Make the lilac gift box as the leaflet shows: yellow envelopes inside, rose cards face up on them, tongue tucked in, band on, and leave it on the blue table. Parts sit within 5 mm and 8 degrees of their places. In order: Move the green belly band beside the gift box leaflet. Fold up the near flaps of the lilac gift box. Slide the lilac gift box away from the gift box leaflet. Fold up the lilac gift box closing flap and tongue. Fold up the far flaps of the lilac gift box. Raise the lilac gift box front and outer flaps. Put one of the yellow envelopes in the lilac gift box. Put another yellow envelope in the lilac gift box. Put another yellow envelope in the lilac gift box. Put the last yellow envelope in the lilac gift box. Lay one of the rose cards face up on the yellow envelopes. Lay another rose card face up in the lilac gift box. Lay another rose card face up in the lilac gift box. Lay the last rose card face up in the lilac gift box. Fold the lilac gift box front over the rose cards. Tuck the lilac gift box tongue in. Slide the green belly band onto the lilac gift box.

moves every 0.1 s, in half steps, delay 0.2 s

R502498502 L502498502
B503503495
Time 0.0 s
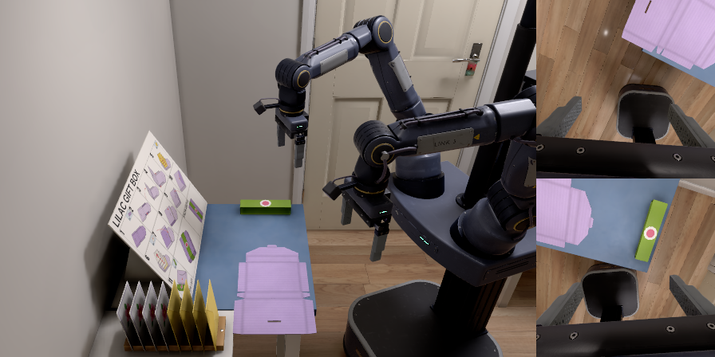C534 R518661518500600500464500593110e576592570 L552659430500600500464500593110e629590441

B510512483
B521523467
B531533452
B538539441
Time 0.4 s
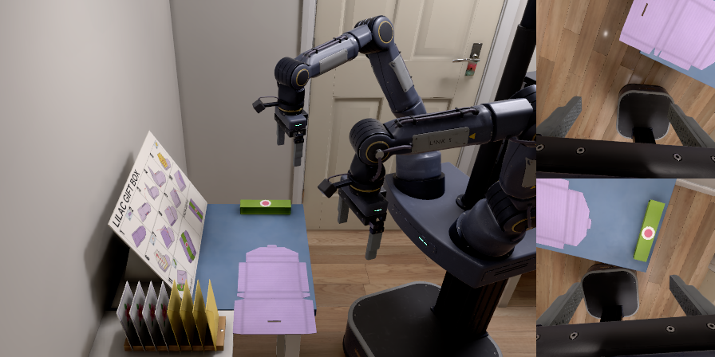C534 R517660520500600500467500594110e576592570 L548658430500600500467500594110e627590439

B543544433
B542544434
B540542437
B534535447
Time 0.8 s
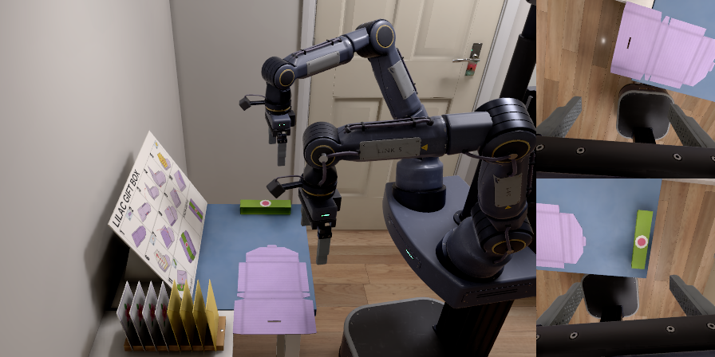C534 R508661521500600500483500599110e575592562 L524659428500600500483500599110e605590425

R505498503 B526527459
B514515476
hold
hold
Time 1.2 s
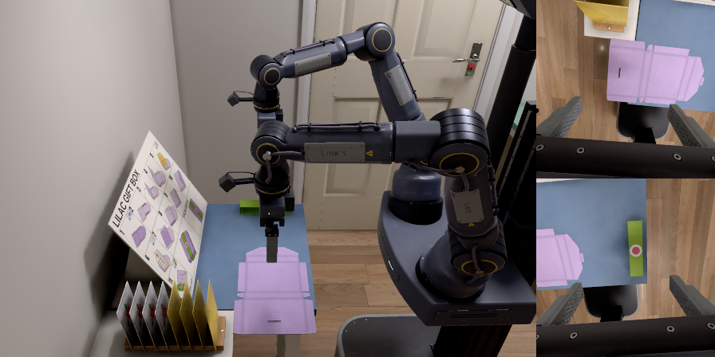C534 R501661524500600500497500600110e574592555 L504659429501600500497500600110e582590415

L502498502
hold
hold
hold
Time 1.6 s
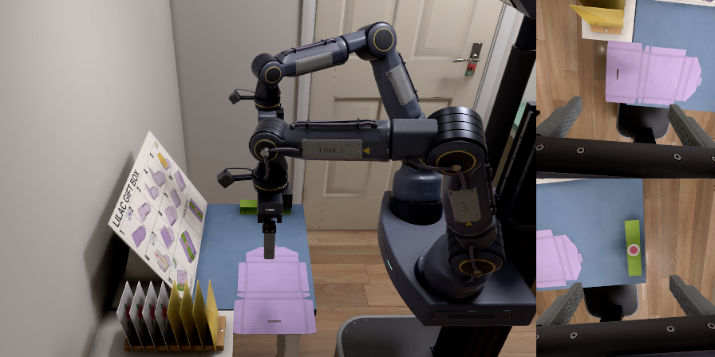C534 R502660525500600500498500600110e574592554 L504659430500600500498500600110e580590414

hold
R526508536496472503460 L502522548500500500460
R551518571491446506500 L500546597500500500460
R565524595489432506500 L502558630500500500460
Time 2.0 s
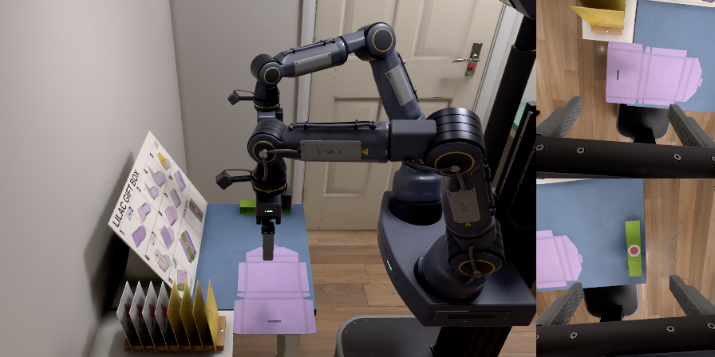C534 R502661525500600500497500600110e574592554 L503659430500600500498500600110e580590414

R564524593489430506500 L501556628
R562522589491432506500 L502556621
R561522587491432506500 L502558621
R563520585491434506500 L502556621
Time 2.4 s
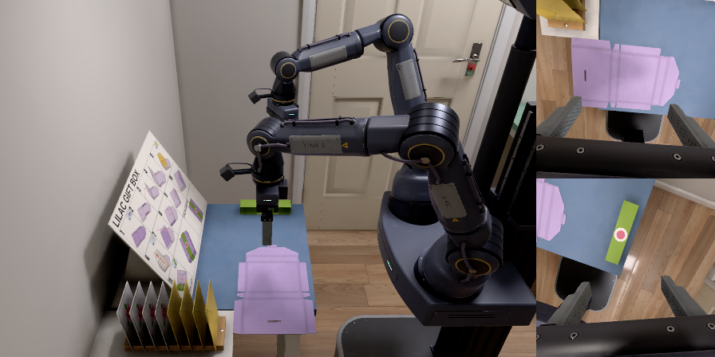C534 R514666544498600492451506587082e588589564 L503671455501600500498500600110e573592422

R558520579491436506500 L501556624
R547516561492450503500 L500556622500500502460
R531510541496464503500 L500558622500500502466
R518504521498482502500 L500558622
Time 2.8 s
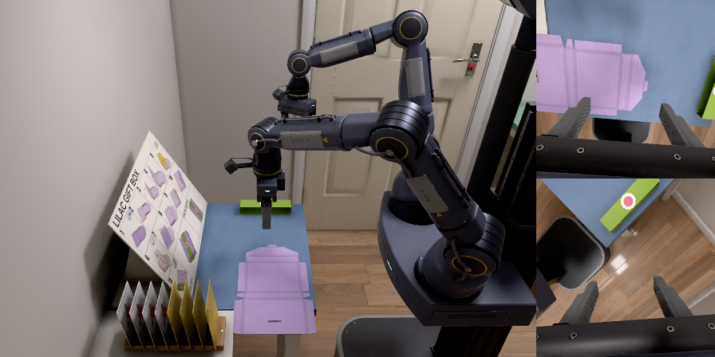C534 R525670561499599484418509557070e600587568 L503683481501600500498500600080e564597436

R509500507500494500500 L500556620
L500556622
L500556620
L502550605
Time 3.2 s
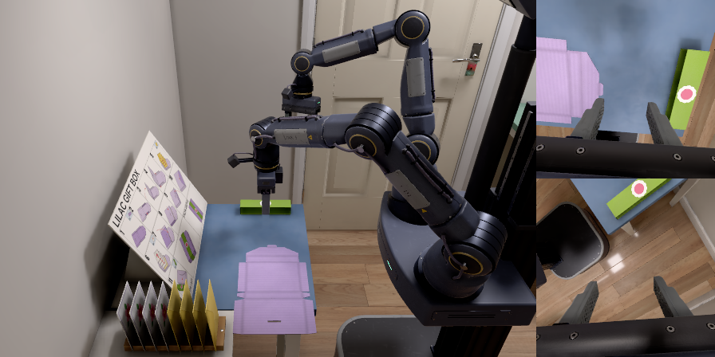C534 R528671565500598482412509547070e602587568 L502695506500600499497501600054e557607454

L501542587
L501528563
R502498498 L500518538
L501506518
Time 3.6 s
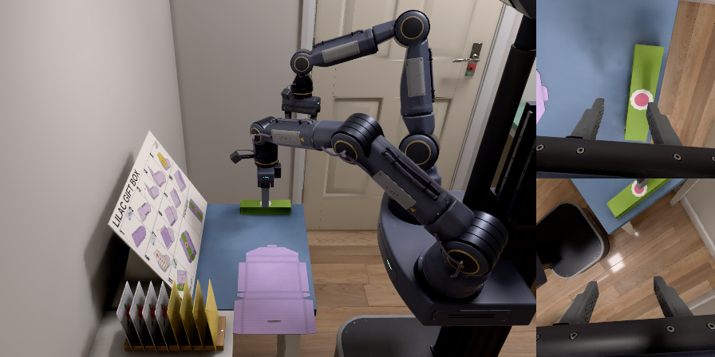C534 R528671565501598483412509547070e602587568 L502705527500600499498501600054e553621471

hold
L502498500
hold
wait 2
L503496495
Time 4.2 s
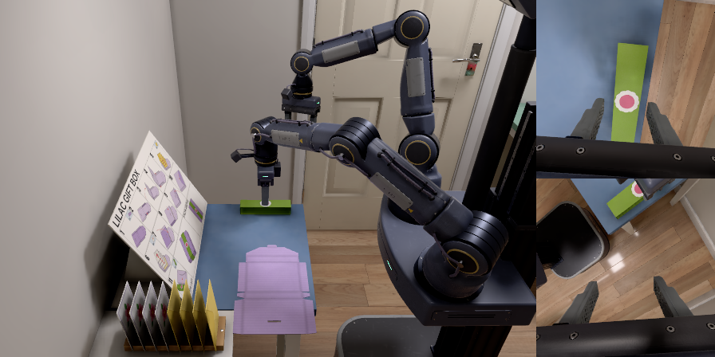C534 R528671565501598483412509547070e602587568 L501707531500600500498500600054e553625475

R504496497
hold
hold
hold
L502518500
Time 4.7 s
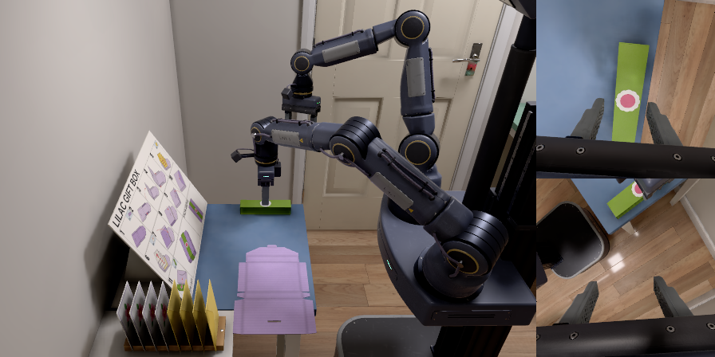C534 R528671565501598483412509547070e602587568 L502706530500600500498500600054e553625475

L504538501500502500500
L504550501
L504544501
L504528499
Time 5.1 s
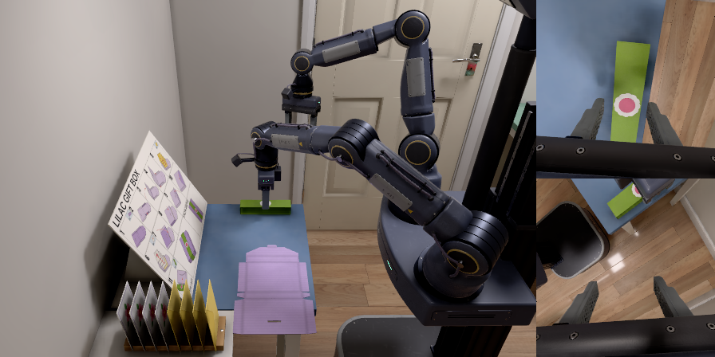C534 R528671565501598483412509547070e602587568 L502711531500600500498500600054e552627476

hold
hold
hold
L502498500500500500497
L502498500500500500496
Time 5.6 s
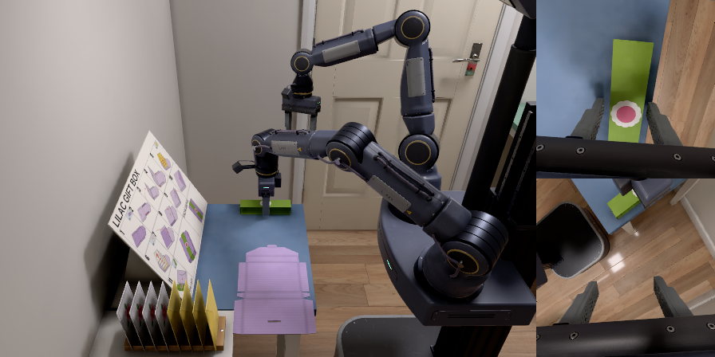C534 R528671565501598483412509547070e602587568 L502716531500600500498500600054e552629477

hold
hold
hold
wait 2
L502500498500500500497
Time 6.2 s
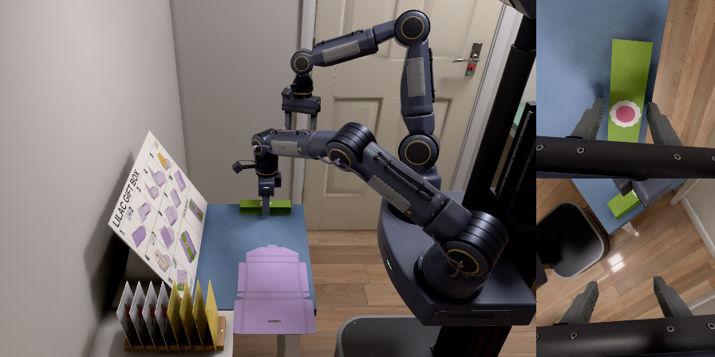C534 R528671565501598483412509547070e602587568 L502716531500600500498500600050e552629477

hold
L502498498502500500497
hold
L502498498500500500497
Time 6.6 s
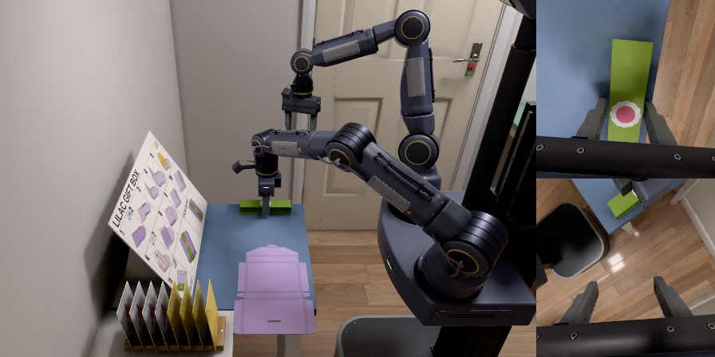C534 R528671565501598483412509547070e602587568 L502717531500600499498501600044e552630477

hold
L502498498500500500497
hold
hold
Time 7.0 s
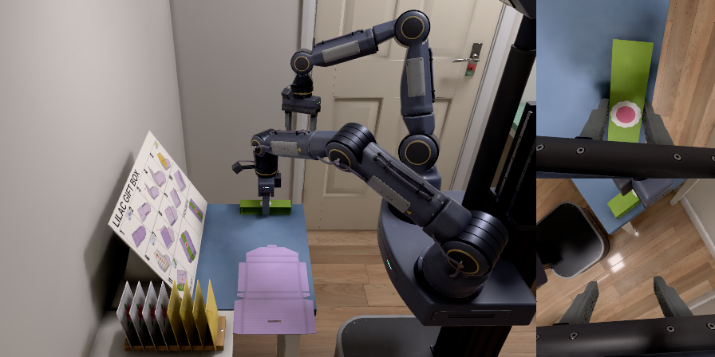C534 R528671565501598483412509547070e602587568 L502717531500600500498500600038e551630477

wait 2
L502488500
L502470500
L496456487500508502500
L483454460500524500500
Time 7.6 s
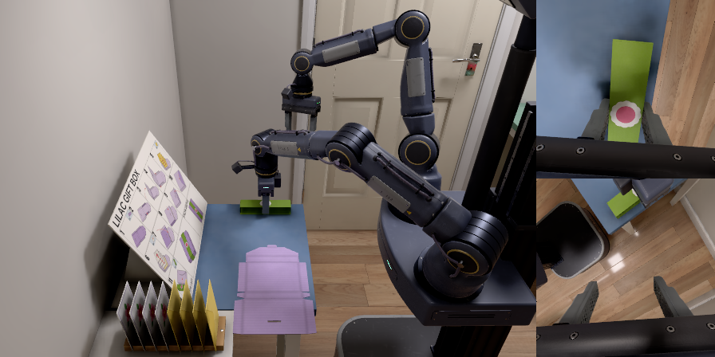C534 R528671565501598483412509547070e602587568 L502716531500600500498500600038e551629477

L471466434500538500500
L462482419500548500500
L461494411500552500500
L459498412500554500500
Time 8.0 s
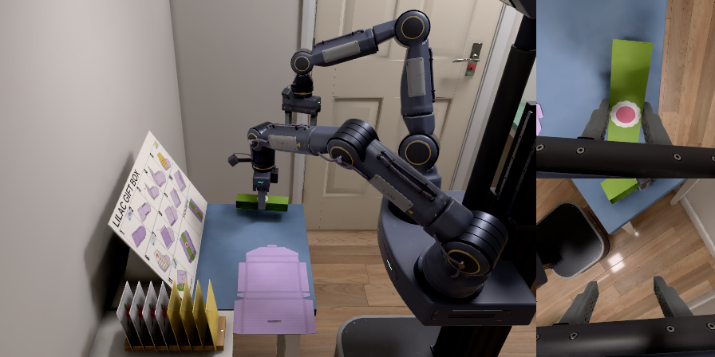C534 R529671565501598483412509547070e602587568 L499708524500600500513500599038e551624471

L459498412500554500500
L459498412500554500500
L458498410500554500500
L458498410500554500500e479510435
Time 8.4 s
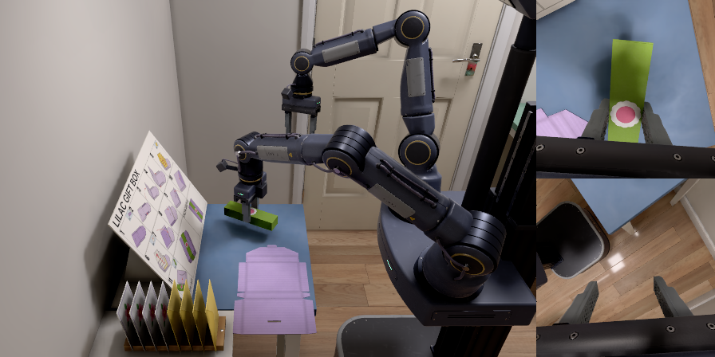C534 R528671565501598483412509547070e602587568 L490707507500600500548500588038e546622458

L461498411498554502500
L459498412498554502500
L459500412500554500500
L458502410500554500500
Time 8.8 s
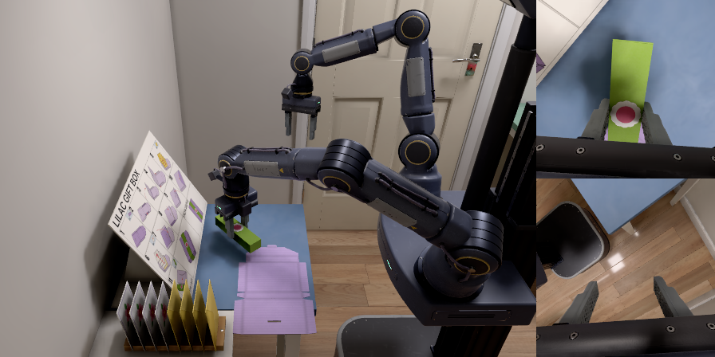C534 R528671565501598483412509547070e602587568 L482707488500600500578500563038e542623445

L461510413500552500500
L462516419500552500500
L467522426500548500500
L474520442500538502500
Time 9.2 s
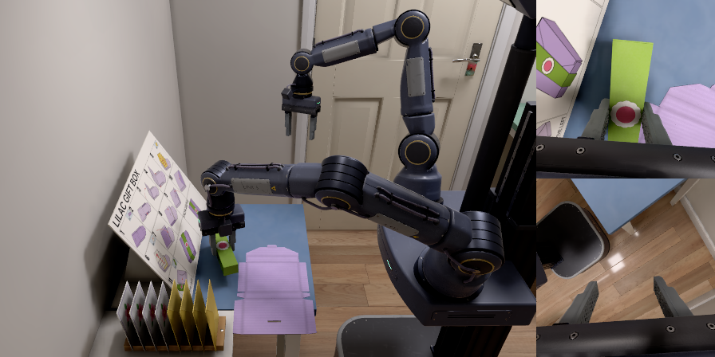C534 R528671565501598483412509547070e602587568 L473708471500600500595500530038e540627435

L486512466500524502500
L495504485
hold
hold
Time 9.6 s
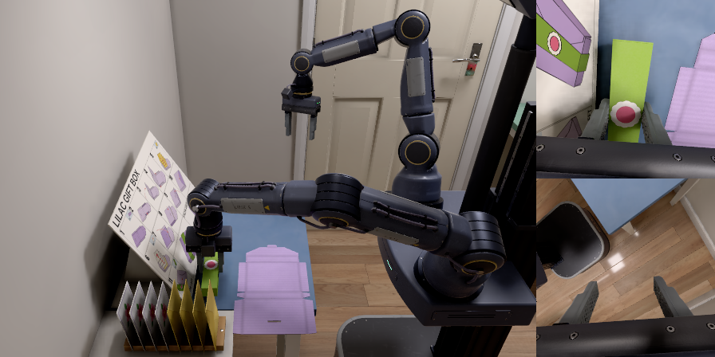C534 R528671565501598483412509547070e602587568 L467712459500600500600500503038e538632429

hold
hold
hold
L502498502
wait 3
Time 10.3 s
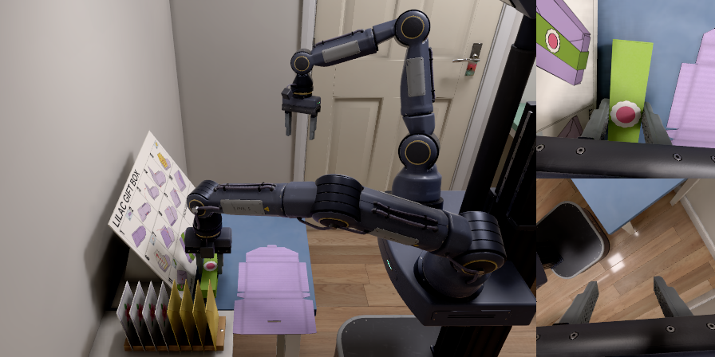C534 R528671565501598483412509547070e602587568 L467712458499600500600501502038e538632429

L502514498
L502526498500500500510
L502522498
hold
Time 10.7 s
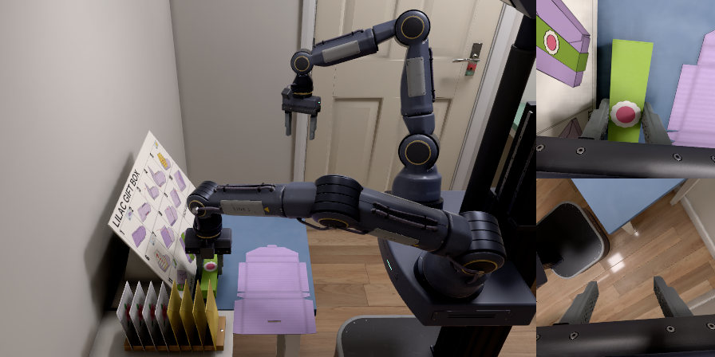C534 R529671565501598483412509547070e602587568 L467714458500600500600500502038e537633429

hold
hold
hold
hold
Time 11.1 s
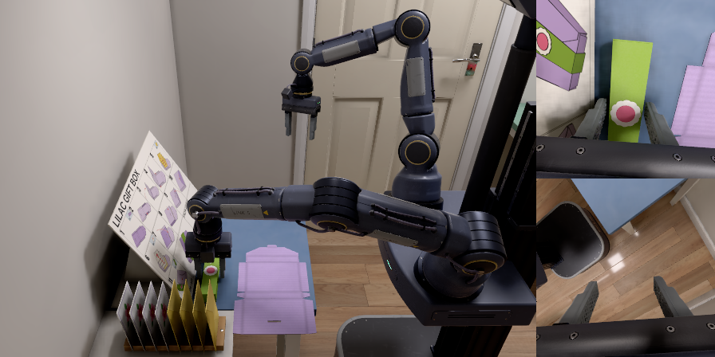C534 R528671565501598483412509547070e602587568 L467716458500600500600500502048e537634429

hold
L502464500
L508434499500496500460
L540434495503478504460
R501500492500498500500 L578462491505456507460
R490510451496486501500 L599476487507444507460
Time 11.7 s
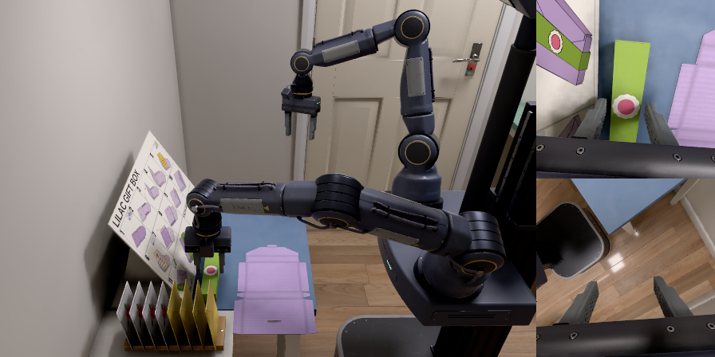C534 R528671565501598483412509547070e602587568 L468710458499600500600501503048e538631429

R477524400490470502500 L606476488509440507470
R468532372488460502500 L607478488509438507500
R467532368486460502500 L606478488509438507500
R469532367486460502500 L606484488509440507500
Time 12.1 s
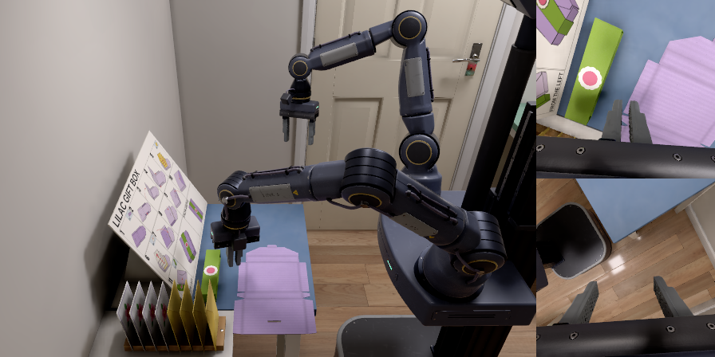C534 R526674555502598480408510538070e598588569 L485703457493600503592505538006e551611420

R470532369486462502500 L604494489507440507500
R467530368486460502500 L603506487507440507500
R467530368486460502500 L605514486509440507500e565460501
R468532370486460502500 L605520486509440507500e560466508
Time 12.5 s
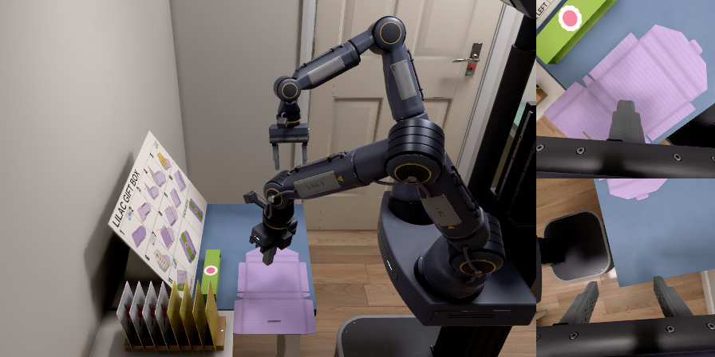C534 R520681528509596472401511509070e582592568 L506700455485599505568506573000e568596418

R470532371486462502500 L603524487509440507500e556470519
R468532372486462502500 L598522490507442505500e551474526
R468532370486460502500 L589520489507446505500e543478529
R468532370486460502500 L571516490505458505500
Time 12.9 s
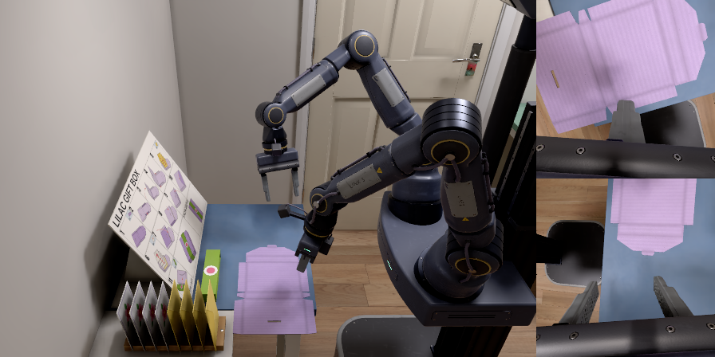C534 R513687501517593467403510479070e563601561 L527704452478597503531504595000e582588420

R468532370486460502500 L552512493505470503500
R468532372486460502500 L528506497502484502500
R468534372488460502500
R472538381488464502500
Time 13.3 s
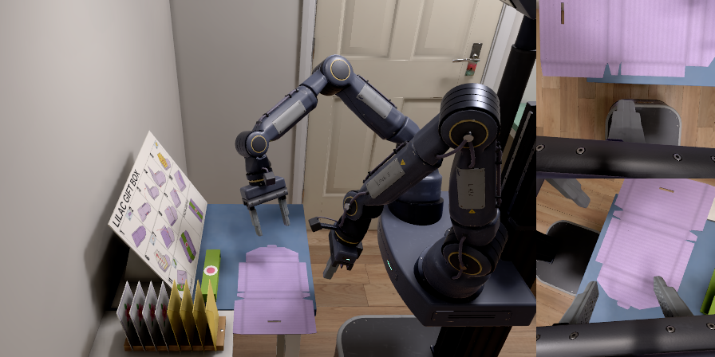C534 R507694474526590465412507452070e545615546 L542708451474597500501500600000e589584426

R476544396488468502500
R485548436492480501500
R493546473
R497530494 L502498502
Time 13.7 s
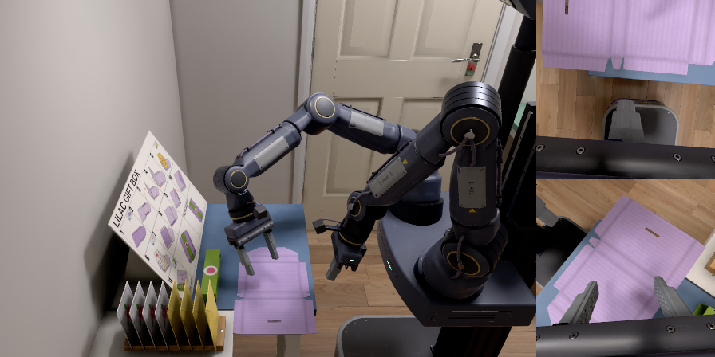C534 R501702450535587465428502430070e536634523 L543708450474596500498500600000e590584426

R498512500
R500500502
hold
hold
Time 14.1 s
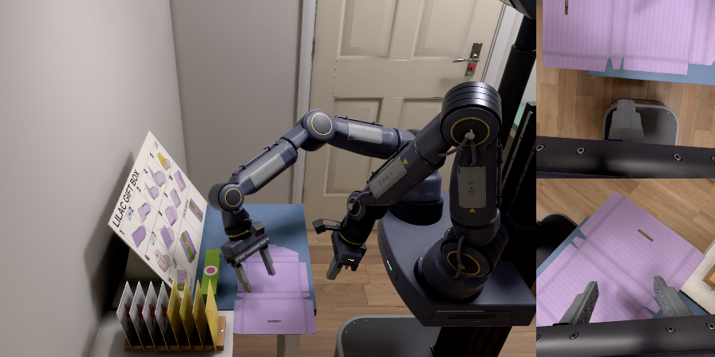C534 R500709446536587466431500428070e534641519 L543708450474597500498500600000e590584426

hold
R500498502
R501498504 L500500502
hold
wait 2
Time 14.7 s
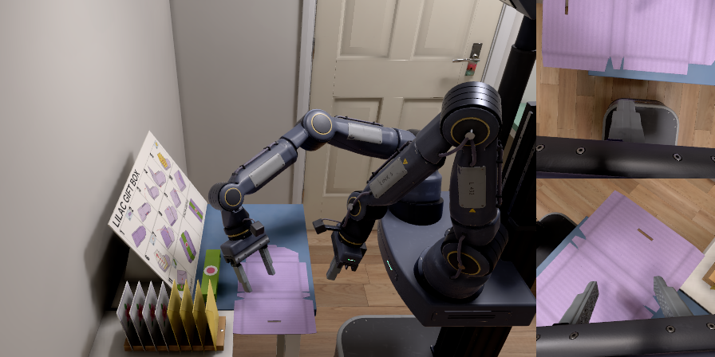C534 R500709446536587465430500428070e534640519 L543708450474597500498500600000e590584426

R500522502 L504506501
R501544504500498500500 L504512501
R501550506 L505516503
R505534503 L505516503500498500500
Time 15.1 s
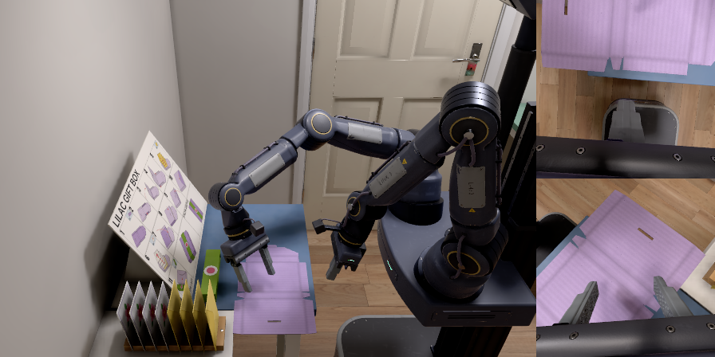C534 R500710446536587465430500428070e534641519 L543708450474596500498500600000e589584427

R522518508 L504516501
R543508515 L504516501
R556508521 L504516501
R558508521500500500500 L505514503
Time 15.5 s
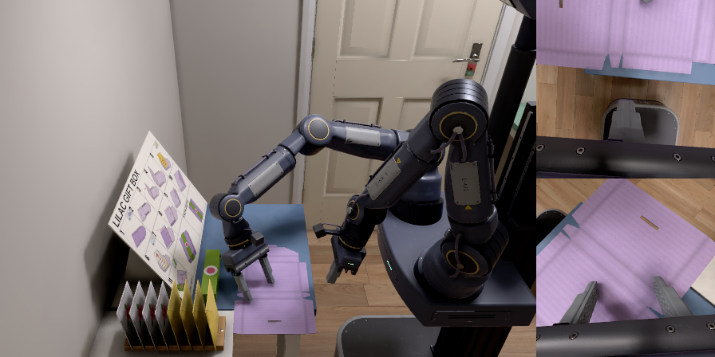C534 R501717447536586465431500428069e533644520 L543712451474597499498500600000e586584432

R541508515 L504508501
R521508507
L502500500
hold
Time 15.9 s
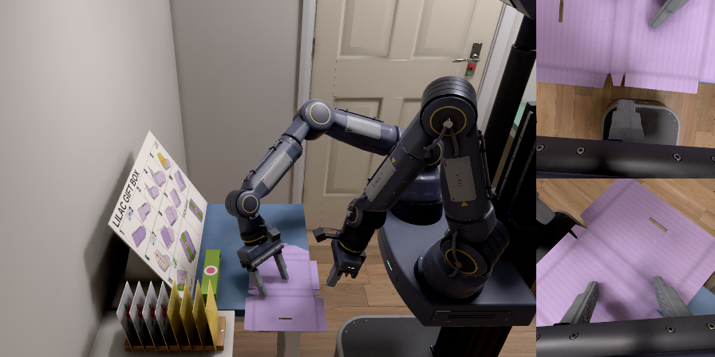C534 R509717451536587465431500428069e534637527 L544715451474597499498500600000e584585437

L500504500
L491528497500502500500
L483550493500504500500
L481542493500504500500
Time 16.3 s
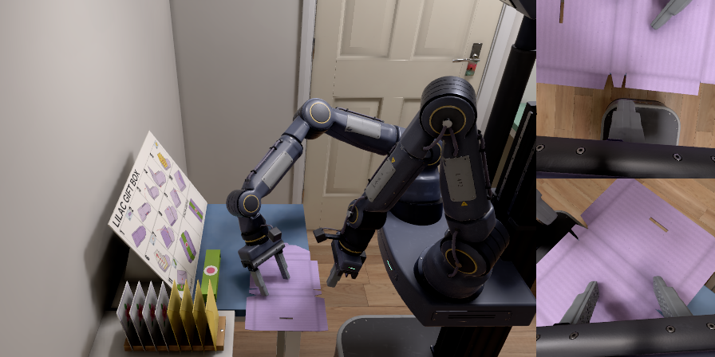C534 R510717451536587465431500428069e534637528 L544715451474597499498500600000e584585438

L483514497
L492490499
L498480500500500498500
L498480500499500492500
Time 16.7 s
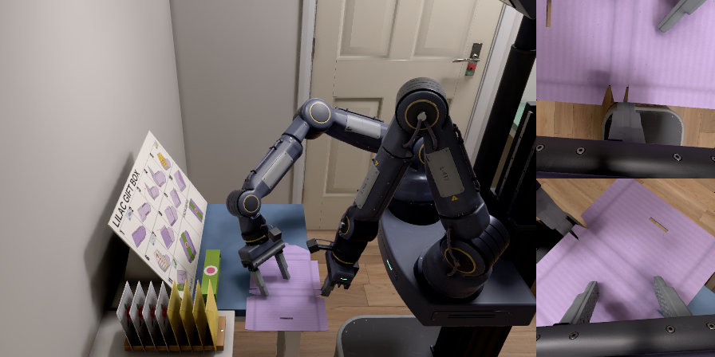C534 R510717451536586465431500428069e534637528 L540723450474597500500500600000e576590449

L494480499499500484500
L490480500501500480500
L484478501500500474500
L482480501501500467500
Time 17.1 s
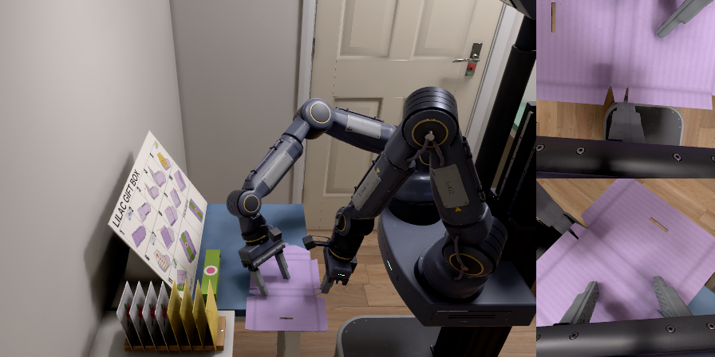C534 R510717451536587465431499428069e534637528 L540719450480598499500501600000e575590431

L480484503502500475500
L482490503
L482496503
L478502502
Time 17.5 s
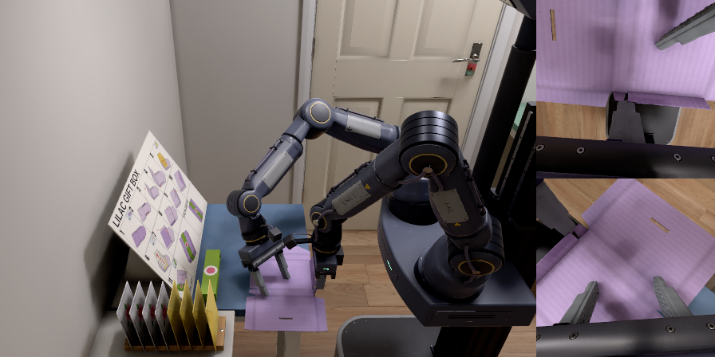C534 R510717451536587465431500428069e534636528 L537715450500600500500500600000e571594418

L474512502
L472518501
L482514501e477518498
hold
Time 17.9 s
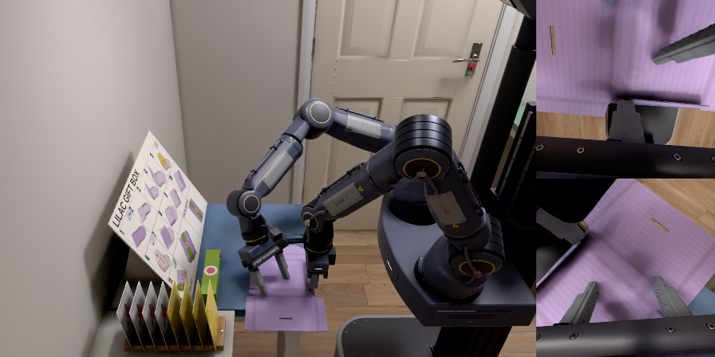C534 R510717451536587465431500428069e534637528 L532716450500600500500500600000e569596418

L500500500
hold
hold
hold
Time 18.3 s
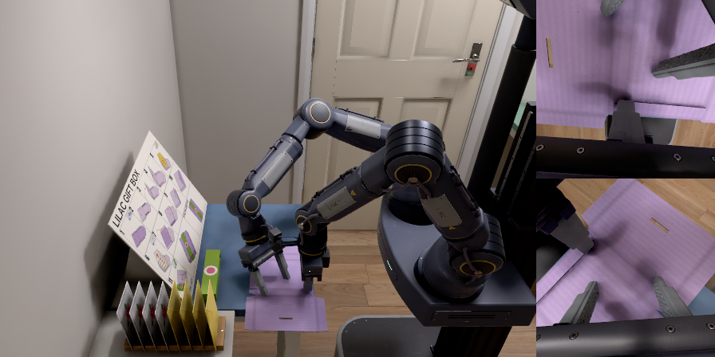C534 R510717451536586465431500428069e534636528 L530718450500600500500500600000e566597418

hold
L508484501
L516466501
L529458501
L536464496500500502500
L540482475501500516500
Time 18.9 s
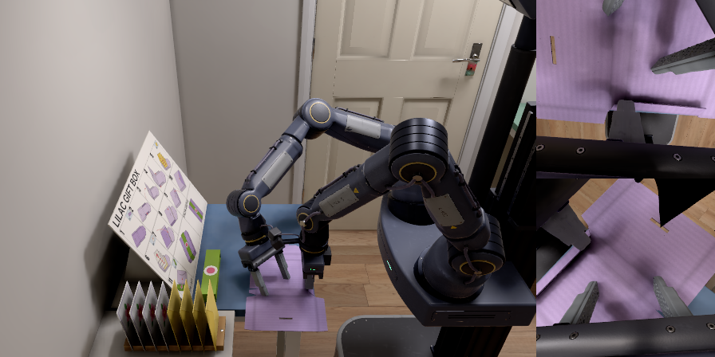C534 R510717451536586465431500428069e534636528 L531715450500600500500500600000e569596417

L545502454499500531500
L543516452499502533500
L532524464501502528500
L524528474500500522500
